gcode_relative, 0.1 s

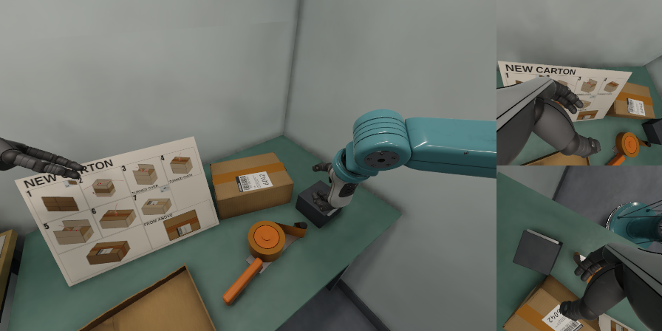R 502 -206 237, 83 17 -53, -52 -11 -85, 50, tips 15 14 124, 21 79 125, 4 79 125. L 455 299 353, 0 -86 -50, -72 -35 60, 59, tips 15 -10 125, 21 -84 125, 4 -84 125. Base. Head -4 40. Camera 161 -6 589, 76 -6 -64, -8 -100 0

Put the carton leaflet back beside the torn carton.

M2
